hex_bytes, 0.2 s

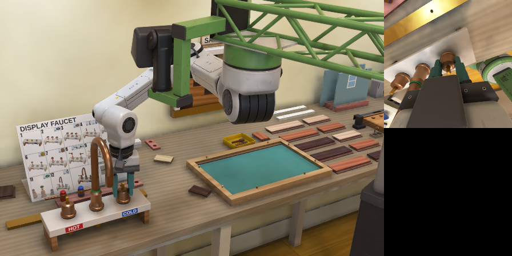R -180 769 1235, 0 100 0, 97 0 25, 34. Base. Camera 1670, 1 41 91, 100 -3 0

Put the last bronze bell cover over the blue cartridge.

800800800800800800795800800800
